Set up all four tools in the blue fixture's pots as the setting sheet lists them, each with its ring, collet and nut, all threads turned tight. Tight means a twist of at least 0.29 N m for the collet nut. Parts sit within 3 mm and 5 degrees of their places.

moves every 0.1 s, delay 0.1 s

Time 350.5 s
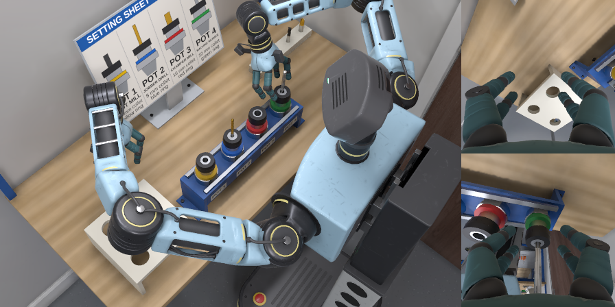C559 R529777470532593481551500586067t518458631i519542631m481541631r481459631e586721498 L431776414500600500600500493070t519543631i519457631m481457631r481543631e456720341

R477485535502484503500
R485496548502477505500e490500498
R497504558503471506500e504504502
R511508565502468507500e518507505
R521510568502466507500e527511507
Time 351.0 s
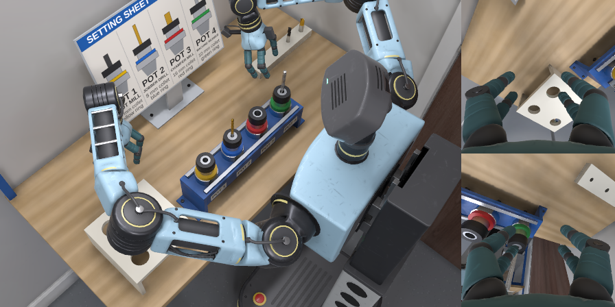C559 R523773487530595491527501596067t518458631i519542631m481542631r481458631e582720497 L430777414500600500600500493070t519543631i519457631m481457631r481543631e456720341

R527512568502466508500e534513507
R531513568501466508500e537514506
R533513567501466507500
R534512566500465507500
R535512566499465507500
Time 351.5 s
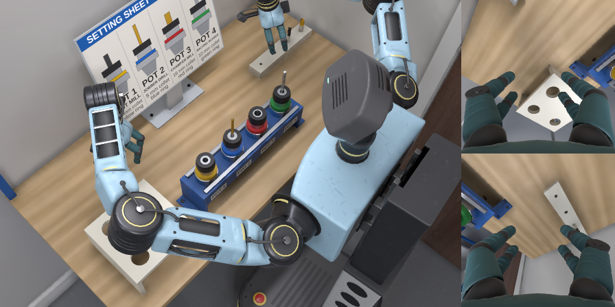C559 R533778515521598503480501598067t518458631i519542631m481542631r481458631e596725500 L431776414500600500600500493070t519543631i519457631m481457631r481543631e456720341

R536511566499465507500
R536511566498466507500
R536510566498466506500
R537509566497466506500e509507499
R538510565496466505500e498504501
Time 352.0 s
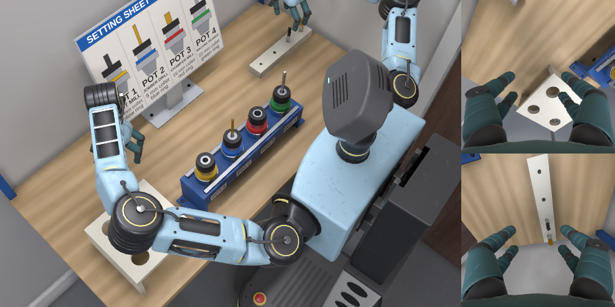C559 R546782541509599505438501578067t518458631i519542631m481542631r481458631e607731500 L431776414500600500600500493070t519543631i519457631m481457631r481543631e456720341

R537516560496466505500e492505502
R533523554497468504500
R525532540497472503500
R517536526498477502500
R510531514499485501500
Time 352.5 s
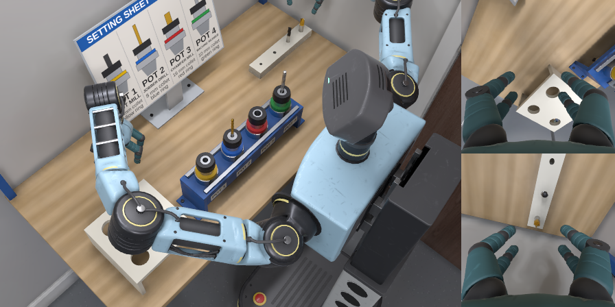C559 R558791563501600500410501544067t518458631i519542631m481542631r481458631e604734501 L431776414500600500600500493070t519543631i519457631m481457631r481543631e456720341

R505523506
hold
R501505499501498500500
hold
hold
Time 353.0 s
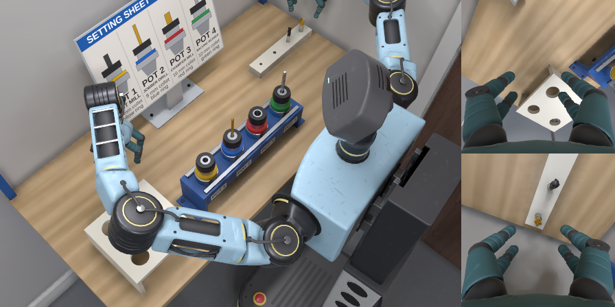C559 R560798566500600499406501535067t518458631i519542631m481542631r481458631e601737501 L431776414500600500600500493070t519543631i519457631m481457631r481543631e456720341

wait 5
R499499498
hold
hold
hold
hold
R501507498t500512500i500488500m500488500r500512500
R501515497501500501500
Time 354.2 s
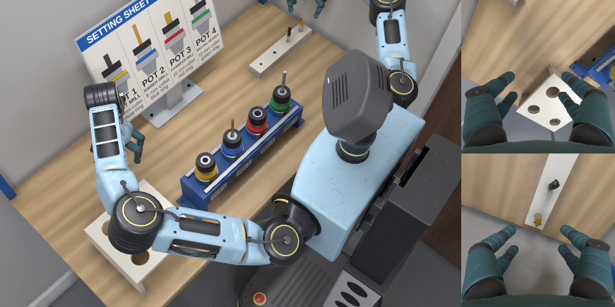C559 R560798566500600500406500534067t518458631i519542631m481542631r481458631e601737501 L431776414500600500600500493070t519543631i519457631m481457631r481543631e456720341

R501522497t500512500i500488500m500488500r500512500
R501524498t500510500i500488500m500488500r500512500
R501520499t500509498i500487497m500487497r500513497
R501515499t500504500i500496500m500496500r500504500
R501509498t500509497i500487496m500487496r500513496
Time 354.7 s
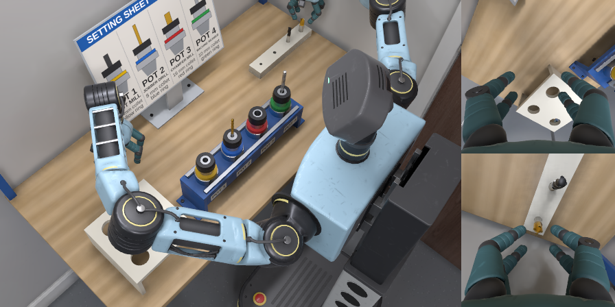C559 R560806565500600500406500534033t518476631i519524631m481525631r481475631e602740501 L431776414500600500600500493070t519543631i519457631m481457631r481543631e456720341

Rt500519493i500473489m500473489r500527489
Rt500504499i500494499m500494499r500507499
Rt500492503i500510503m500510503r500490503
Rt500490504i500513504m500516506r500484506
R500499499
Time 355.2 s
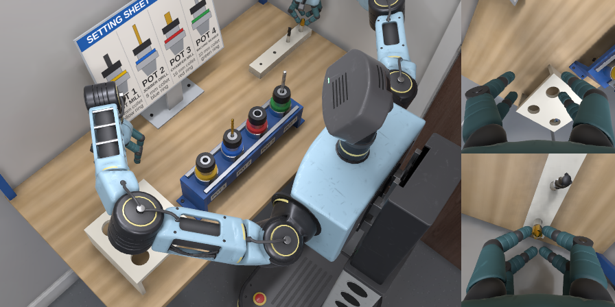C559 R560809565499600500406499534016t518483629i519515629m481512628r481488628e602741501 L431776414500600500600500493070t519543631i519457631m481457631r481543631e456720341

Rt500498500i500503501
Rt500501499
Rt500506500i500495500m500495500r500505500
R501499499500501500500t500505500i500495500
R501499500t500505500i500495500m500495500r500505500
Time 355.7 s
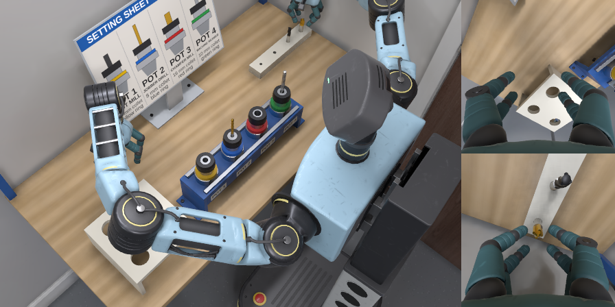C559 R560809565499600500406499535029t518478631i519523631m481522631r481479631e601741501 L431776414500600500600500493070t519543631i519457631m481457631r481543631e456720341

Rt500506500i500495500m500495500r500505500
Ri500495500m500495500r500505500
Rt500505500i500495500m500495500r500505500
R500499498500499500500t500506500i500495500m500495500r500505500
Rt500501500i500499500m500495500r500505500
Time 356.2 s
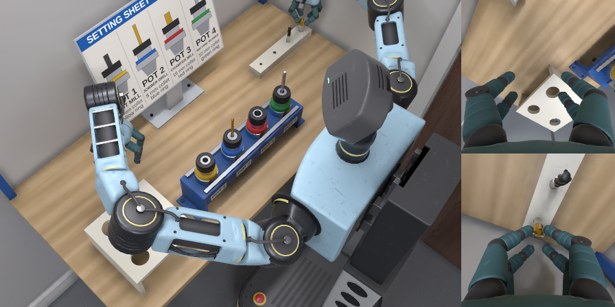C559 R560809566499600500406500535014t518486631i519516631m481514631r481486631e601741502 L431776414500600500600500493070t519543631i519457631m481457631r481543631e456720341

Rm500495500r500505500
R500499499500499500500m500495500r500505500
Ri500499499m500495500r500505500
R500499499500499500500t500507498i500491497m500494497r500506497
Rt500515493i500478490m500482489r500518489
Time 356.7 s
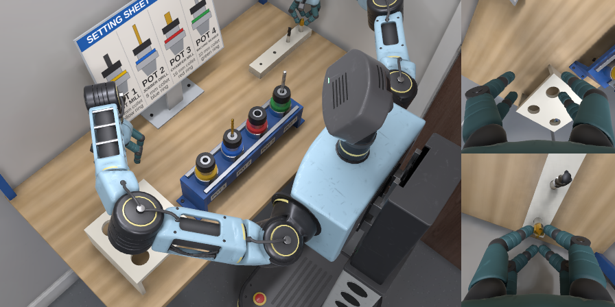C559 R560809566499600500406500534014t518486632i519516632m481507631r481493631e601741502 L431776414500600500600500493070t519543631i519457631m481457631r481543631e456720341

Rt500522488i500467481m500472480r500528480
Rt500523487i500465479m500471479r500530479
hold
Rt501521489r500529480
hold
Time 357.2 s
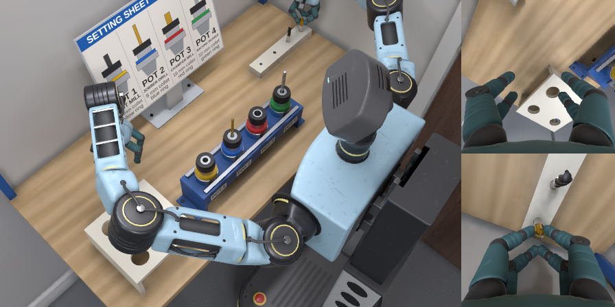C559 R560809566500600500406500534009t518489630i519514631m481505630r481495630e601741502 L431776414500600500600500493070t519543631i519457631m481457631r481543631e456720341

R501497498
R501491498
R500481498500499500500
R500466497500495500500e502486498
R498452495500490500500
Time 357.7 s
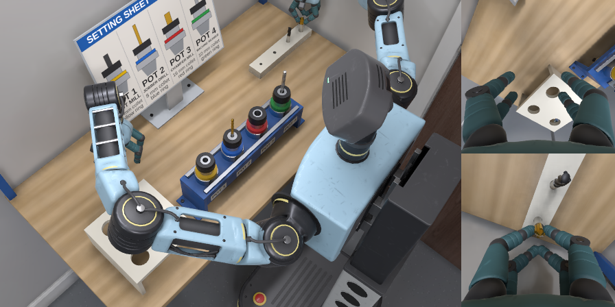C559 R560807566499600500406500534009t519489630i519514631m481505630r481495630e601741501 L431776414500600500600500493070t519543631i519457631m481457631r481543631e456720341

R496442490500485500500
R491439484500480500500
R485443474500477500500
R479449466500475499500
R474458457500474499500
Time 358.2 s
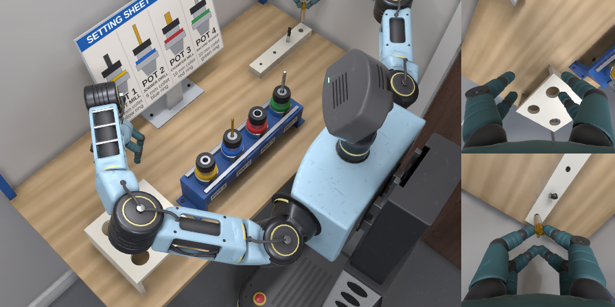C559 R557786562499600500401499513009t519489630i519514631m481505630r481495630e604733501 L431776414500600500600500493070t519543631i519457631m481457631r481543631e456720341

R471466451500474499500e506489497
R469475446499474500500e504492498
R468480443499475500500e502492498
R469484441499475500500e500494499
R470486440499474500500t499520489i501465478e498494499
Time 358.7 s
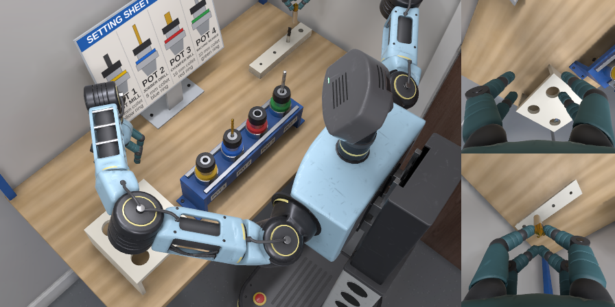C559 R546773544500600501402500478009t519489630i519514631m481505630r481495630e608730499 L431776414500600500600500493070t519543631i519457631m481457631r481543631e456720341

R472487439499474500500e495494500
R474487438498474500500e493493500
R476487437499474500500
R477487436499474500500
R479487436499474500500
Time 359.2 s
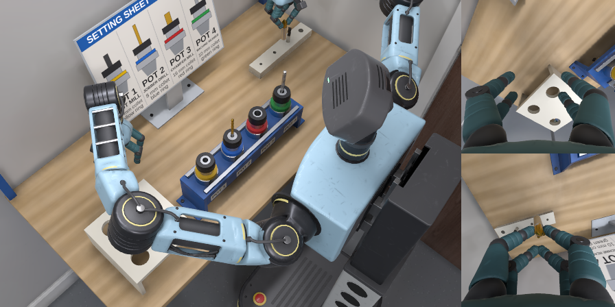C559 R535768520500600501416500446009t518489630i519514631m481505630r481495630e607727499 L431776414500600500600500493070t519543631i519457631m481457631r481543631e456720341

R480488435498474500500
R481488435498475500500e481487499
R482488435499475500500
R483488435499474500500
R484488434499474500500
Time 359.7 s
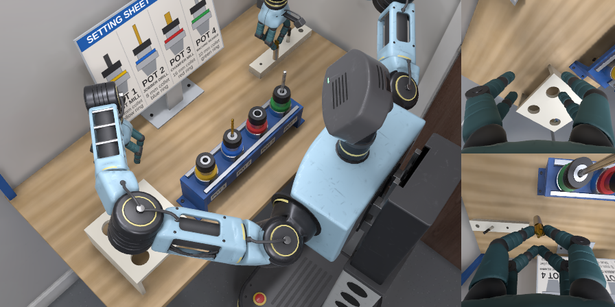C559 R526763495500600501440500420009t518489630i519514631m481505630r481495630e602723499 L431777414500600500600500493070t519543631i519457631m481457631r481543631e456720341

R484489434499474500500
R484489434499474500500e466482493
R484490434499474500500e464482491
R484492435498475500500e462482489
R485494440498477500500
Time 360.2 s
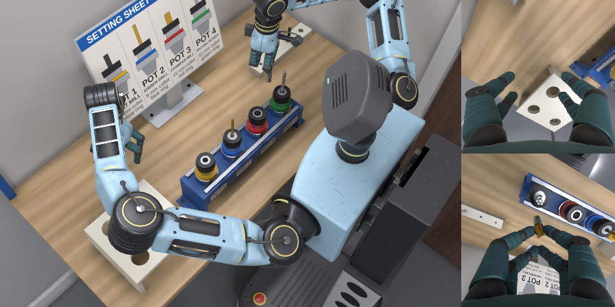C559 R520759469500600501471501404009t518489630i519514631m481505630r481495630e590717497 L431777414500600500600500493070t519543631i519457631m481457631r481543631e456720341

R487498447498479500500
R491503458499483500500
R494509470499488500500
R497511482499493500500
R499510491
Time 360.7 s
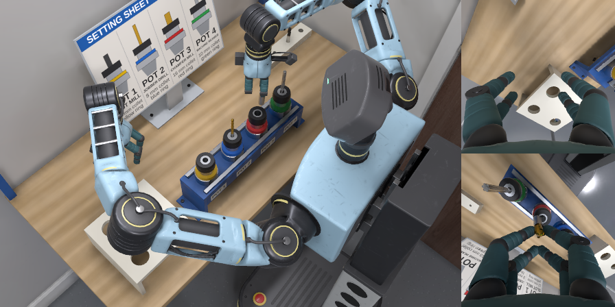C559 R515758450500600500498500400009t518489630i519514631m481505630r481495630e577712493 L430777414500600500600500493070t519543631i519457631m481457631r481543631e456720341

R501507496
R501503499
hold
hold
hold
hold
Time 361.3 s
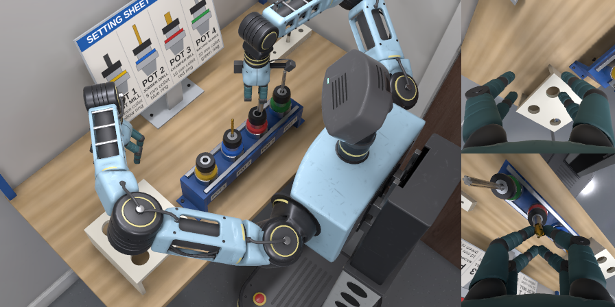C559 R514761448500600500501500400009t518489630i519514631m481505630r481495630e576713493 L430777414500600500600500493070t519543631i519457631m481457631r481543631e456720341

R502500500
R502500501t501520490i500464477
hold
hold
hold
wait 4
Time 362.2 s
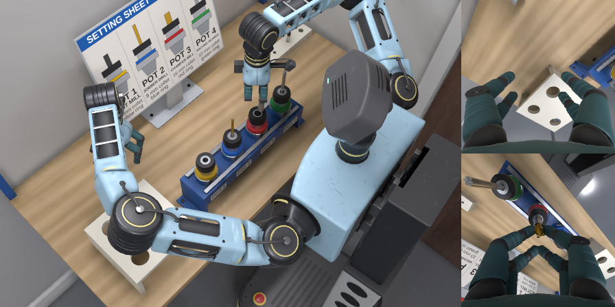C559 R514762448500600500501500400009t518489630i519514631m481505630r481495630e576714493 L430777414500600500600500493070t519543631i519457631m481457631r481543631e456720341

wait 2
R500500499
R498500498
R496501498501500500500
R495502498
R496503498
R498505499
R500506499
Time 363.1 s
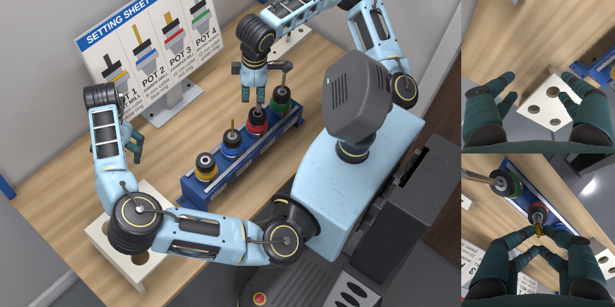C559 R512762448500600500501500400009t518489630i519514631m481505630r481495630e574713492 L430777414500600500600500493070t519543631i519457631m481457631r481543631e456720341

R501507500
R501507500e501501501
R501507500e501500500
R501506500
R501506499
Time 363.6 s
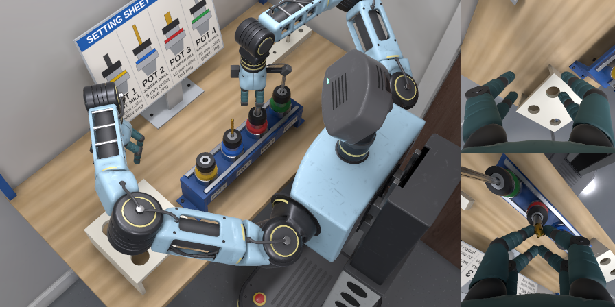C559 R512765448500600500501500400009t519489630i519514631m481505630r481495630e574714492 L430777414500600500600500493070t519543631i519457631m481457631r481543631e456720341

R501506499
R502507499
R502507500
R502507500
R501507500
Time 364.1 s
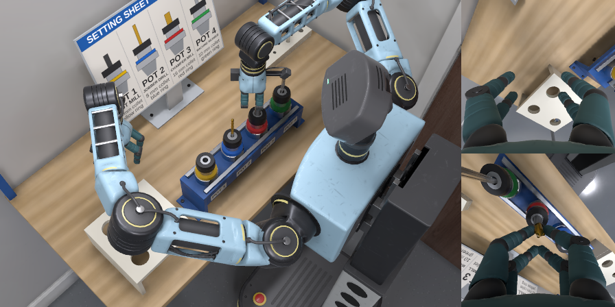C559 R512768447500600500501500400009t519489630i519514631m481505630r481495630e574715493 L430777414500600500600500493070t519543631i519457631m481457631r481543631e456720341

R501507500
R501507500
R501507500
R501507500
R501507500
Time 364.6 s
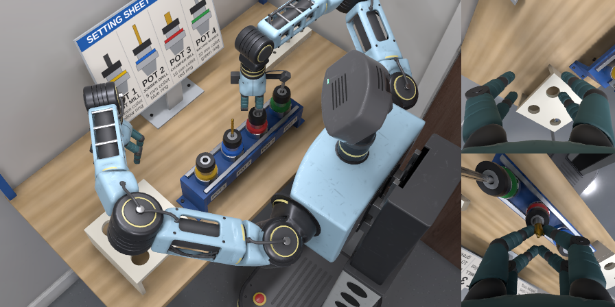C559 R512771448500600500501500400009t519489630i519514631m481505630r481495630e573716493 L430776414500600500600500493070t519543631i519457631m481457631r481543631e456720341

R501507500
R502507500
R502507499
hold
hold
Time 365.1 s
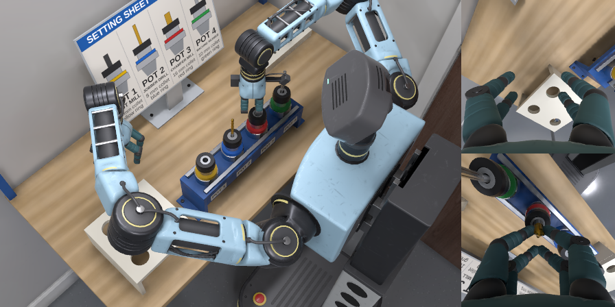C559 R512774448500600500501500400009t519489630i519514631m481505630r481495630e573718494 L430777414500600500600500493070t519543631i519457631m481457631r481543631e456720341

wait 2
Rt500516493i501470483m500476485r500524485
R501500500500499500500t500506498i500488495m500490495r500510495
Rt500499500i500501500m500501500r500499500
R502501500500498501500t500497500i500503500m500503500r500497500
R506503500500497501500t500496500i500505500m500505500r500495500
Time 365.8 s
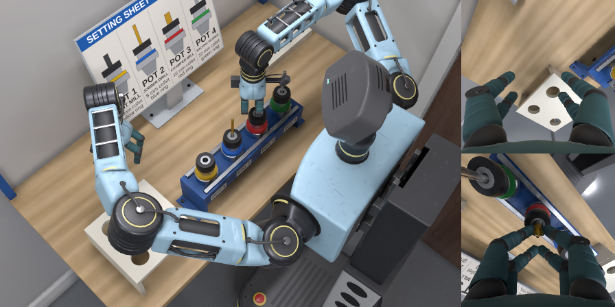C559 R512775448500600500502500400011t518487631i519515631m481506630r481494630e573718494 L431776414500600500600500493070t519543631i519457631m481457631r481543631e456720341

R511505500500495501500t500485499i500515499m500518500r500482500
R514509500500494500500t500477500i500520500m500525501r500475501
R515512500500494500500t500484500i500514500
R511515500t500493500m500513500r500487500
R507516501
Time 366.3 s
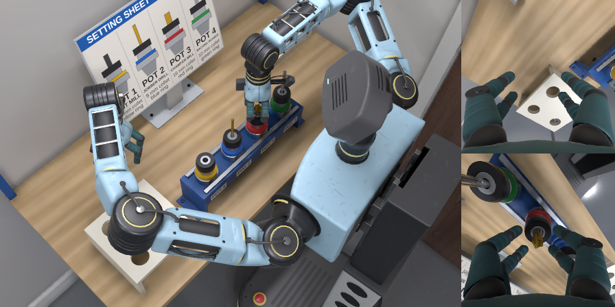C559 R516778448500600500508500400050t518466631i519532631m481528631r481472631e576719495 L431776414500600500600500493070t519543631i519457631m481457631r481543631e456720341

R503514500r500497500e500502501
R502511500e499501500
R501506500
R501503500
hold
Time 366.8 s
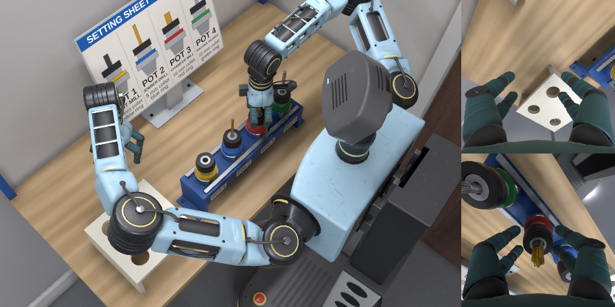C559 R517783448500600500510500400052t518466631i519534631m481534631r481466631e577721496 L430777414500600500600500493070t519543631i519457631m481457631r481543631e456720341

hold
hold
Rt500505500i500495500m500495500r500505500
hold
Rt500505500i500495500m500495500r500505500
Rt500505500i500495500m500495500r500505500
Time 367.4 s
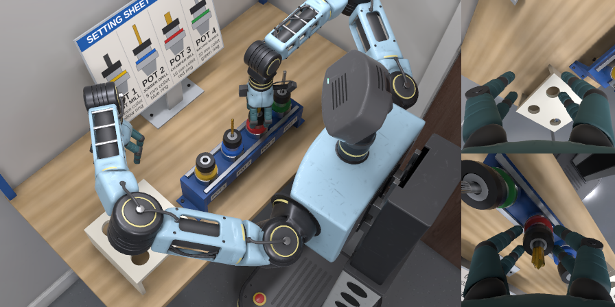C559 R517783448500600500509500400044t518470631i519530631m481530631r481470631e577721496 L430777414500600500600500493070t519543631i519457631m481457631r481543631e456720341

Rt500505500i500495500m500495500r500505500
Rt500505500i500495500m500495500r500505500
Rt500505500i500495500m500495500r500505500
Rt501500500i500495500m500501500r500506500
Rt500504499i500493498m500493498r500508498
Rt500513496i500479493m500478493r500521493
Rt500522491i500468485m500466485r500532485
Rt500523491i500466483m500465484r500534483
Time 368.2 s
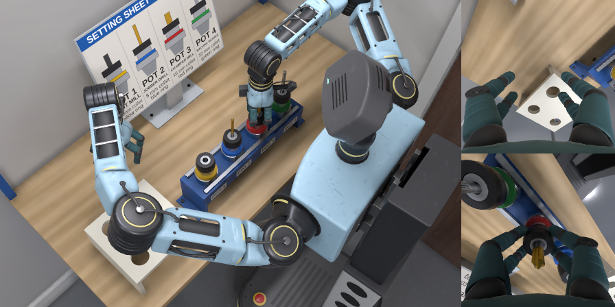C559 R517783448500600500509500400030t519477631i519523631m481525631r481477631e577721496 L430777414500600500600500493070t519543631i519457631m481457631r481543631e456720341

R501499500500503500500t499521491r500534483
R501499500500521500500t499520492
R501499500500541500500m500465483
R501499500500557500500e499493497
R501499500500564500500
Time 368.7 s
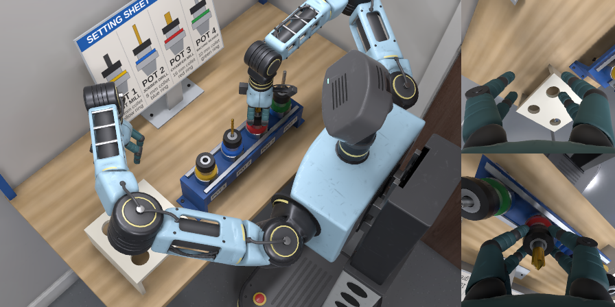C559 R517783448500600500484500401026t520480630i519522631m481524631r481478631e577721496 L431776414500600500600500493070t519543631i519457631m481457631r481543631e456720341

R501499500500567500500e500489496
R501499500500568500500
R501499500500568500500
R501499500500568500500e500489495
R501499501500568500500
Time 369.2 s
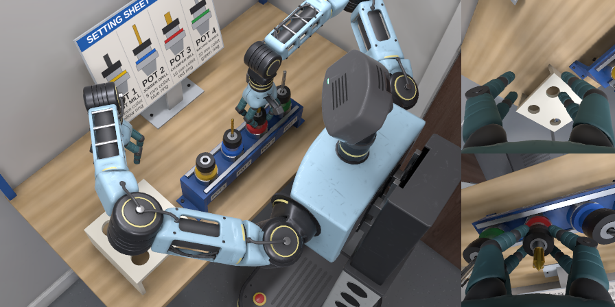C559 R517783448500600501411500454026t520480630i519522631m481524631r481478631e577717495 L430777414500600500600500493070t519543631i519457631m481457631r481543631e456720341

R501499501500566500500
R501499501499555500500e501491496
R501499501499542500500
R502499501500533500500
R502499501500528500500
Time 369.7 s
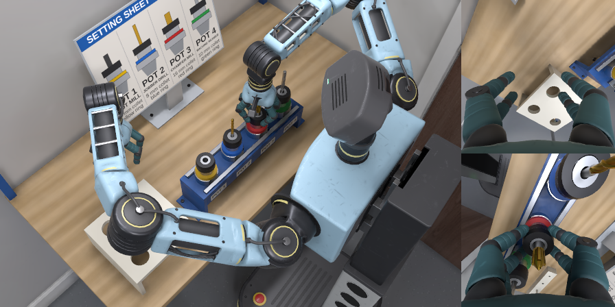C559 R517783448500600500405500530026t520480630i519522630m481524631r481477631e577713493 L430777414500600500600500493070t519543631i519457631m481457631r481543631e456720341

R502499501500527500500
R502499501500526500500
R502499501500526500500
R502499501500526500500e501494497
R502499501500526500500
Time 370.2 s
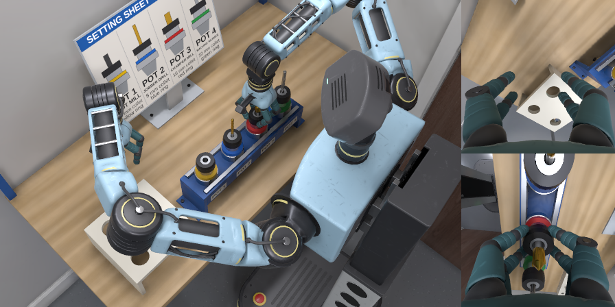C559 R517783448501600500422500563026t520480630i519522630m481524631r481478631e577712492 L430777414500600500600500493070t519543631i519457631m481457631r481543631e456720341

R502499501500526500500i501467484m501465483r501534483
R502499501500526501500t498518493i501468484m501465483r501534483
R502499501500526501500i501468484m501465483r501534483
R502499500500526501500i501468484m501465483r501534483
R502499500500526500500i502468484m502465483r502534483e500494497
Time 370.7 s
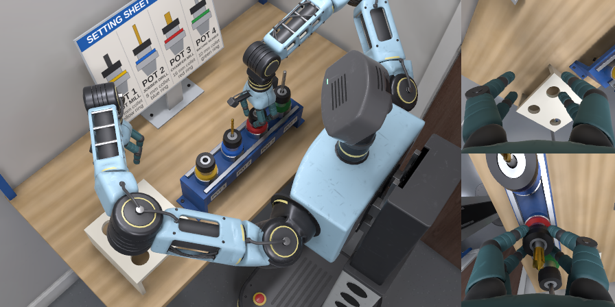C559 R517783448500600500449500586026t519479630i519522630m481524631r481478631e577709491 L430777414500600500600500493070t519543631i519457631m481457631r481543631e456720341

R502499500500522500500i502468484m502465483r502534483
R502499500500517500500t499519493i502468484m502465483r502534483
R502500500500496500500i502468485m502465483r502533483
Ri502468484m502465483r502533483
Ri502468484m502466484r502533483
